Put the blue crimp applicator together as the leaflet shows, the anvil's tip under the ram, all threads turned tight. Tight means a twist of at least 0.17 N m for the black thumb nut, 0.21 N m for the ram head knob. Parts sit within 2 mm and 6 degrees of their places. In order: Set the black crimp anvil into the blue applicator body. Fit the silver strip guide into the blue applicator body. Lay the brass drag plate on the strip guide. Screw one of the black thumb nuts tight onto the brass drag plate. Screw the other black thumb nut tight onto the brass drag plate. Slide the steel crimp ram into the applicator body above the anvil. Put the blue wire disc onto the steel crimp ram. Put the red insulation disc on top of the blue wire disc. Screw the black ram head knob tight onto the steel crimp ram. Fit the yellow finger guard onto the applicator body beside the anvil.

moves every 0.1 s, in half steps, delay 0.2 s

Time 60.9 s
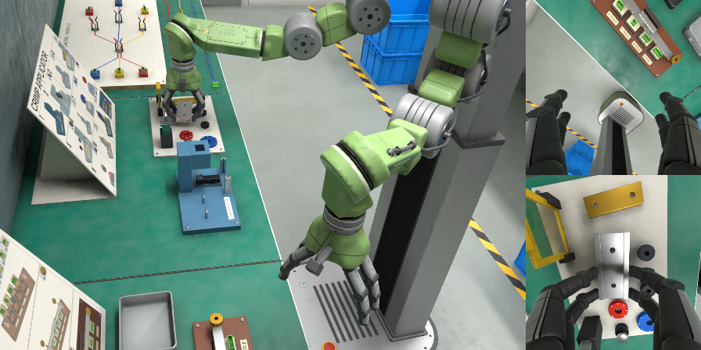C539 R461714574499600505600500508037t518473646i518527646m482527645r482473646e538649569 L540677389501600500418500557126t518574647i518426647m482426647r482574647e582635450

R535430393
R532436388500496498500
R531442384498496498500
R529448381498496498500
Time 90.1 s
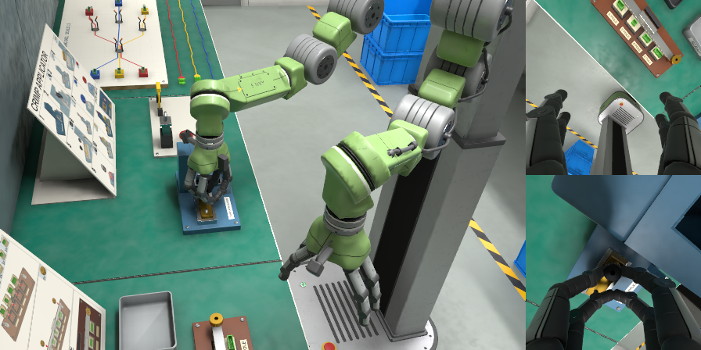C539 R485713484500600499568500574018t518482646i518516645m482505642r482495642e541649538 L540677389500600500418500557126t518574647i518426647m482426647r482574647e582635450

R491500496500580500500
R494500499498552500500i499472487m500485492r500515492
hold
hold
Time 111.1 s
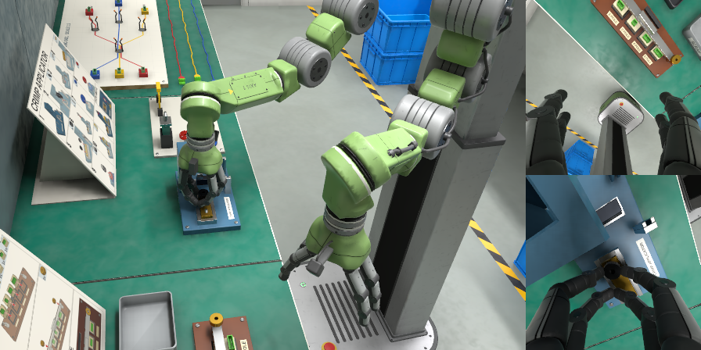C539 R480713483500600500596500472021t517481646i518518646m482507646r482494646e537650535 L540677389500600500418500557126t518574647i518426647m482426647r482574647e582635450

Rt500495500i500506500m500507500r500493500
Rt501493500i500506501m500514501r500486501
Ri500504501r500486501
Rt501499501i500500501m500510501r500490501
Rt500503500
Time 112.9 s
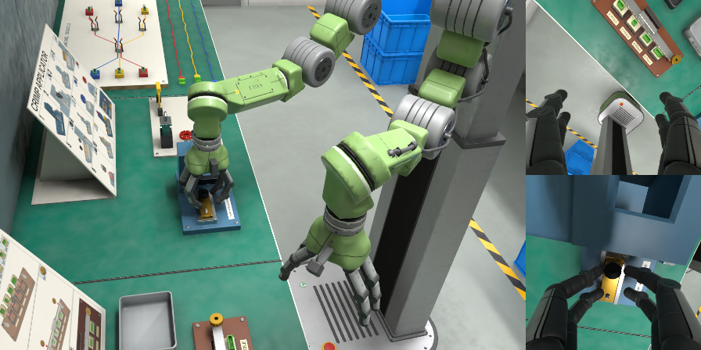C539 R484713483499600500588501548029t518477647i518523646m482523646r482477647e540650537 L540677389500600500418500557126t518574647i518426647m482426647r482574647e582635450

R504502503500496498500
hold
R504500501
Rt500503500i500498500m500498500r500503500
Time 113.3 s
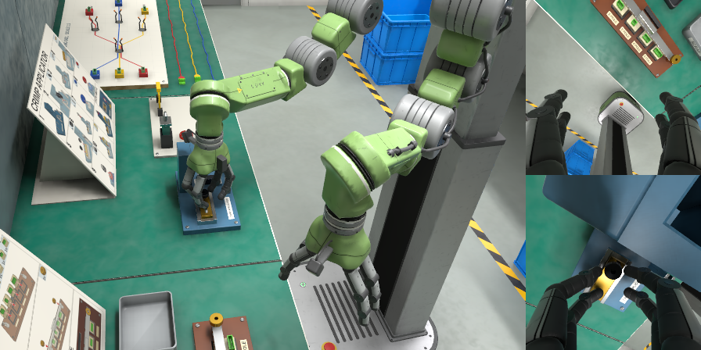C539 R484713484500600500572501569029t518477647i518523646m482523646r482477647e540650538 L540677389500600500418500557126t518574647i518426647m482426647r482574647e582635450

Rt500505500i500496500m500495500r500505500
Rt500505500i500496500
Rt500505500i500496500m500495500r500505500
Rt500499500i500496500m500495500r500506500
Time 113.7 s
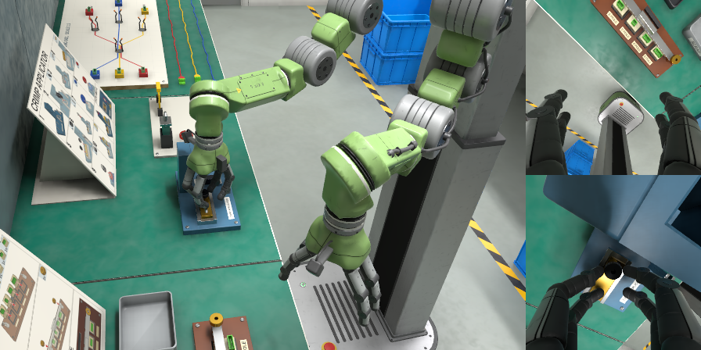C539 R484713484500600500572500569024t518481647i518520646m482521646r482478647e540650538 L540677389500600500418500557126t518574647i518426647m482426647r482574647e582635450

Rt500499500i500501500m500495500
Ri500501500m500495500r500507499
Ri500501500m500495500r500506500
Rm500495500r500506500
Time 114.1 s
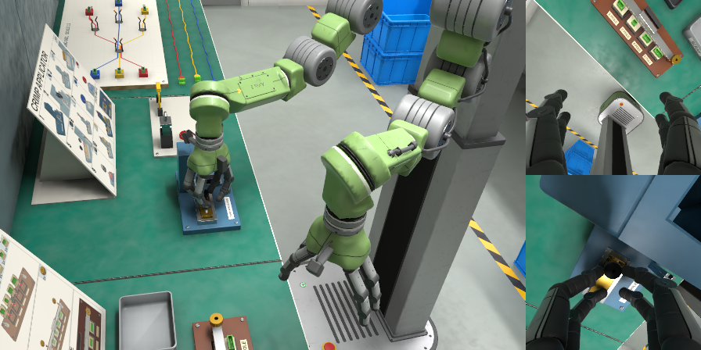C539 R485713484500600500572500569023t518480647i518520647m482515646r482483647e540650537 L540677389500600500418500557126t518574647i518426647m482426647r482574647e582635450

Rm500495500r500505500
Rm500495500r500506500
Rm500495500r500506500
Rm500495500r500505500
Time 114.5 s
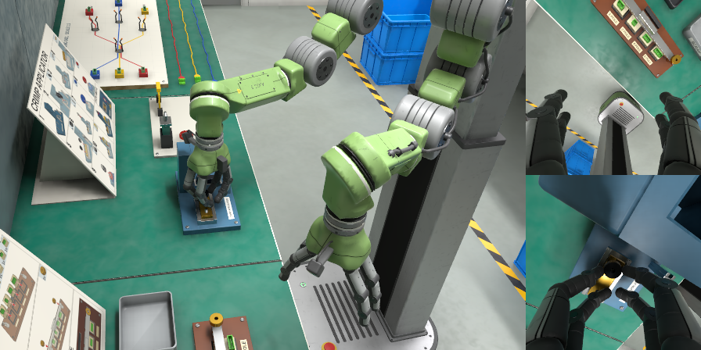C539 R485713484500600500572500569024t518480647i518520647m482509647r482490647e540650537 L540677389500600500418500557126t518574647i518426647m482426647r482574647e582635450

Rt500512496i500484495m500486493r500514493
Rt500522490i500470486m500473483r500527482
Rt500529485i500461478m500464473r500536473
hold
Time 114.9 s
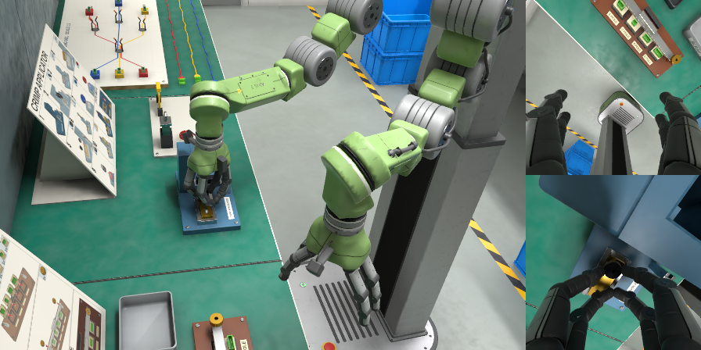C539 R485713484500600500572500569020t518482647i518518646m482505646r482494647e540650537 L540677389500600500418500557126t518574647i518426647m482426647r482574647e582635450

Rm500466475
R502498502
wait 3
R502498502500502500500
R500498502500516500500
R498498500500534502500
R496498499500542502500
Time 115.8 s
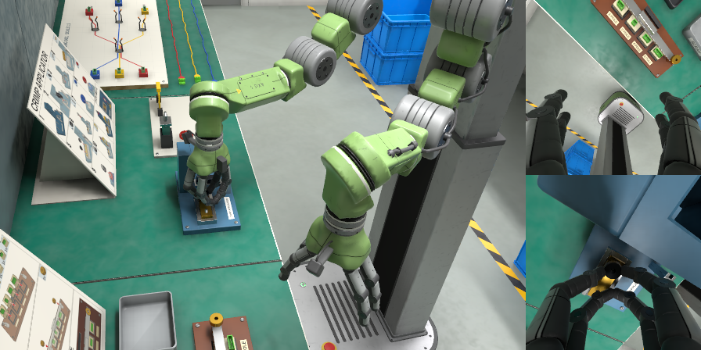C539 R485713484500600500573500568018t518483646i518517646m482504645r482495646e540650537 L540677389500600500418500557126t518574647i518426647m482426647r482574647e582635450

R494498501500542500500
R493498503500542500500
R493498505500540500500
R495498505500526502500
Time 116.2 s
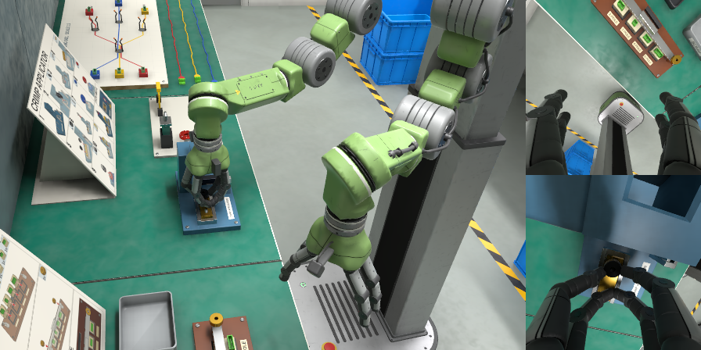C539 R484713482500600500589500545016t517484646i518516646m482504645r482495646e539650537 L541677389500600500418500557126t518574647i518426647m482426647r482574647e582635450

R498498508500512502500
hold
R498498508500502500500
hold
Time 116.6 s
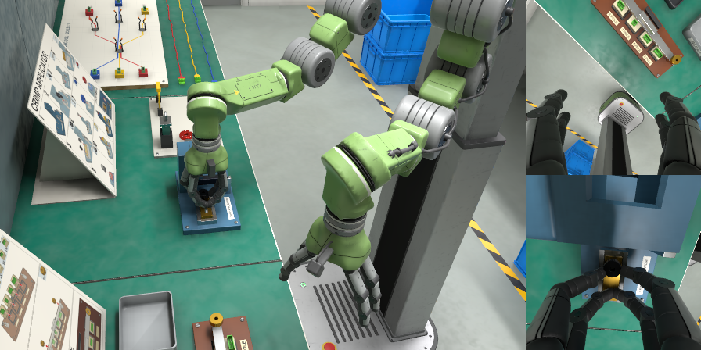C539 R483713482500600499595501531016t516484646i518516646m482504645r482495646e539651536 L540677389500600500418500557126t518574647i518426647m482426647r482574647e582635450

R501498504500500500500
Rt502527486i499464478
R501498504i499464478
Ri498464479
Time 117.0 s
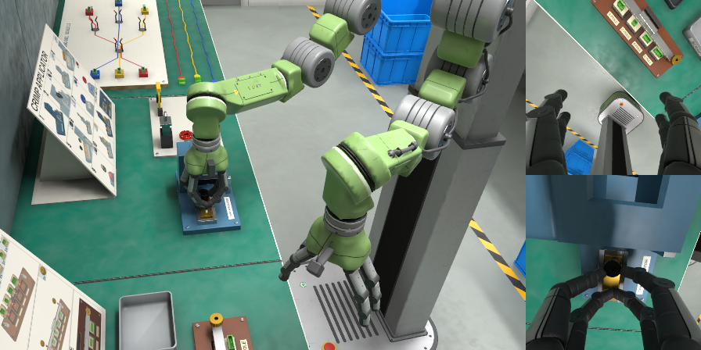C539 R483713482500600499595500532016t517484646i518516646m482504645r482495646e539650536 L540677389500600500418500557126t518574647i518426647m482426647r482574647e582635450

Rt502523489i498468483m500470480r500530480
Rt501510496i499486494m500486493r500514493
Rt500499500i500500501m500501500r500499500
Rt499499500i500501500m500502500r500498500
Rt500499500i500501500m500503500r500497500
Rt500499499i500501499m500503499r500497499
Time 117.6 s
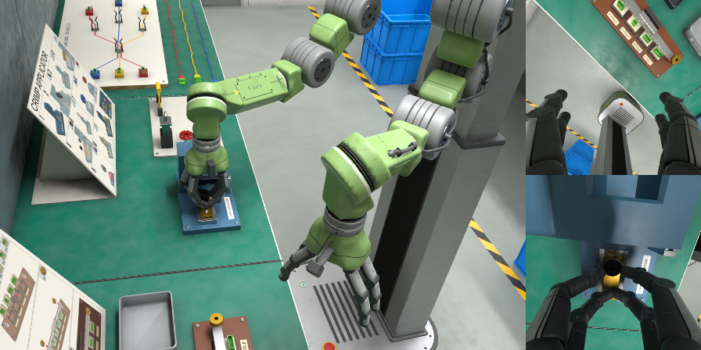C539 R483713482500600499595500532018t517483646i518517646m482505646r482494646e539650536 L540677389500600500418500557126t518574647i518426647m482426647r482574647e582635450

Rt500496500i500504500m500505500r500495500
Rt501492500i500508500m500513501r500487501
Rt501492500m500514501r500487501
Rt501497500i500503500
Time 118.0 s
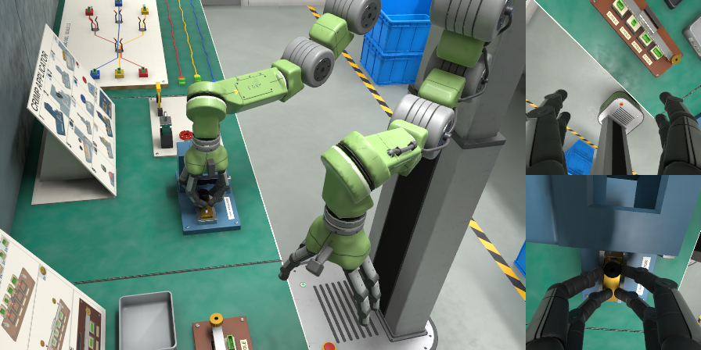C539 R483713482500600499595500531024t517480646i518519646m482509645r482490646e539650536 L540677389500600500418500557126t518574647i518426647m482426647r482574647e582635450

Rt501502500i500499500
Rt501504500
Ri500498500
hold
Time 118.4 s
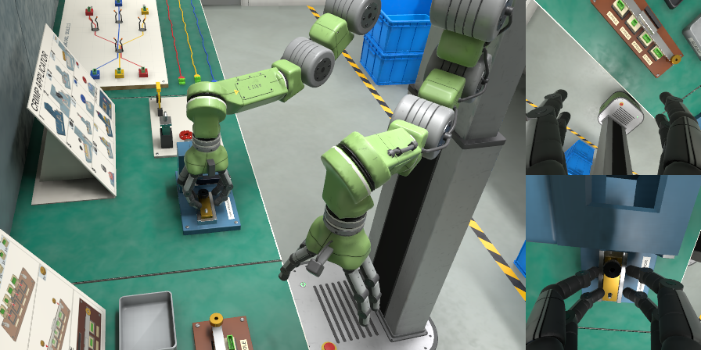C539 R483713482500600499595500531035t518474646i518525646m482522646r482478647e539650536 L540677389500600500418500557126t518574647i518426647m482426647r482574647e582635450

hold
R504482501500502500500t500498500i500502500m500502500r500498500
R506462501
R511436506r500498500
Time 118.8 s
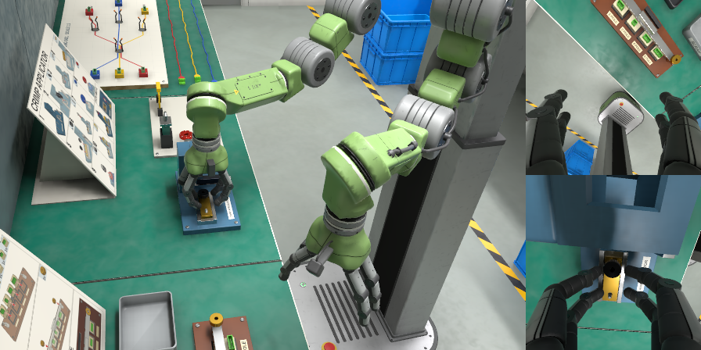C539 R483713482500600500595500531031t519477646i518523646m482523646r482477647e539650536 L540677389500600500418500557126t518574647i518426647m482426647r482574647e582635450

R515418517
R514406543
R508404573
R501418600
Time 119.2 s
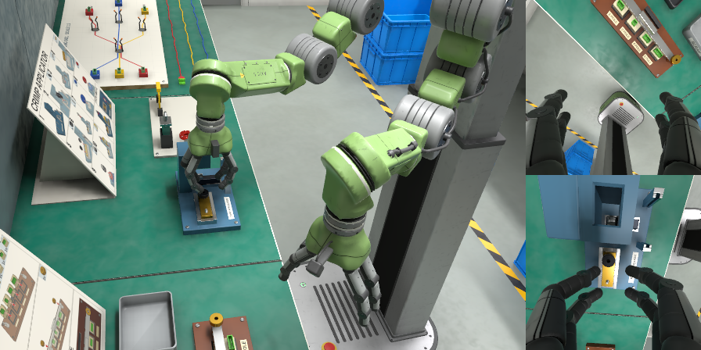C539 R485699484499600499595501530035t519475646i518525646m482525646r482475647e540649537 L540677389500600500418500557126t518574647i518426647m482426647r482574647e582635450

R494438617
R488468628502498498500
R482490633502496498500
R480512633
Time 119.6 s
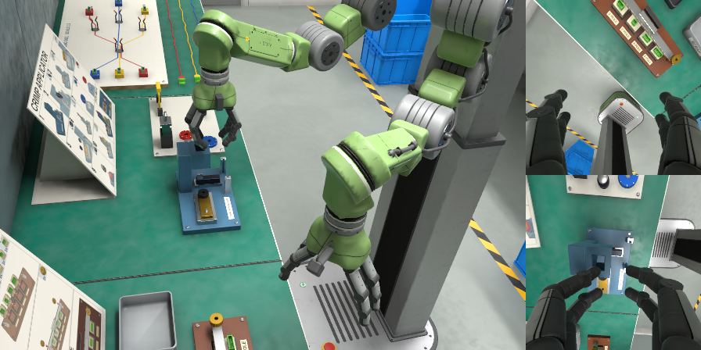C539 R485684505499600498595502530035t519475646i518525646m482525646r482475647e545645547 L540677389500600500418500557126t518574647i518426647m482426647r482574647e582635450

R479526630502496498500
R479540628e521502541 Le500502500
R480546626502496500500
R480552626502496500500
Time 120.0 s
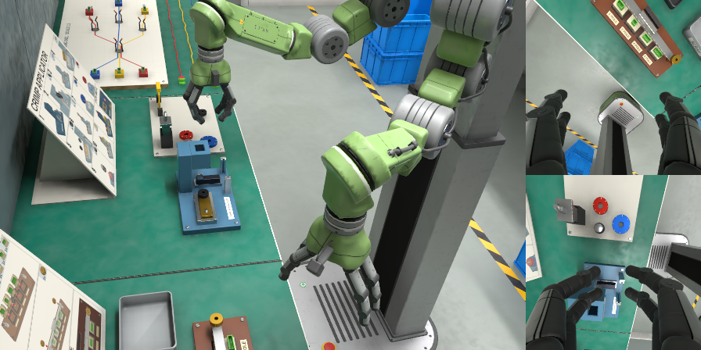C539 R481687532500600498594501533035t519475646i518525646m482525646r482475647e549646558 L540677389500600500418500557126t518574647i518426647m482426647r482574647e582635450

R482556625
R482556623502496500500
R483556619
R487554610
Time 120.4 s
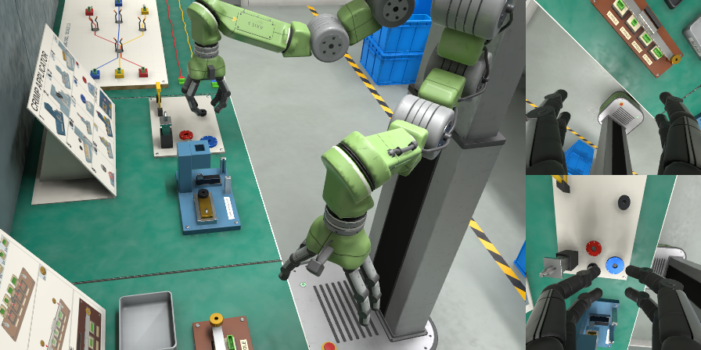C539 R477697557500600498594500535035t519475646i518525646m482525646r482475647e552648565 L540677389500600500418500557126t518574647i518426647m482426647r482574647e582636450

R490546592502498502500
R493538568
R497528546
R499516524
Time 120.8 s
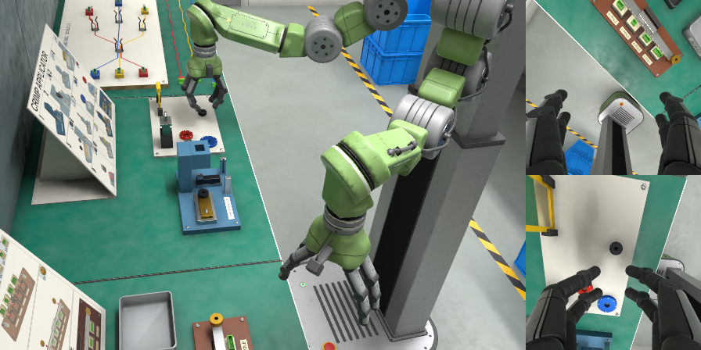C539 R474708578500600498593500537035t519475646i518525646m482525646r482475647e551651570 L540677389500600500418500557126t518574647i518426647m482426647r482574647e582636450

hold
R502500500502500500500
hold
hold
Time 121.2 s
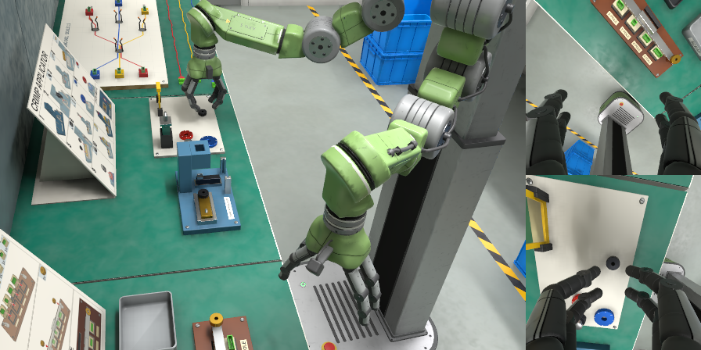C539 R474711582500600499593501537035t519475646i518525646m482525646r482475647e550652571 L540677389500600500418500557126t518574647i518426647m482426647r482574647e582636450

R502510500e500516500
R502522500e500520500
R500532500e500514500
R500536500
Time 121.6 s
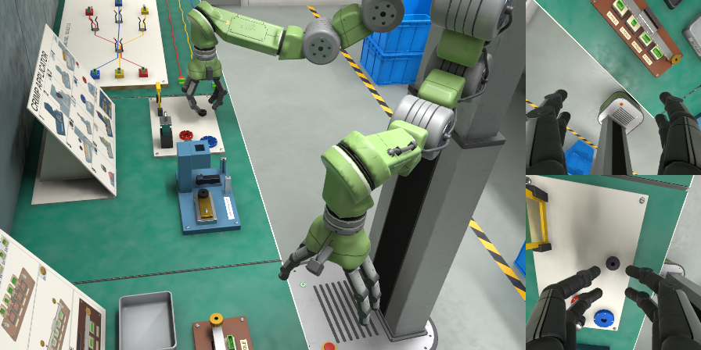C539 R474712582500600500593500537035t519475646i518525646m482525646r482475647e550653571 L540677389500600500418500557126t518574647i518426647m482426647r482574647e582636450

R502536500
R502526500
R502512502
hold
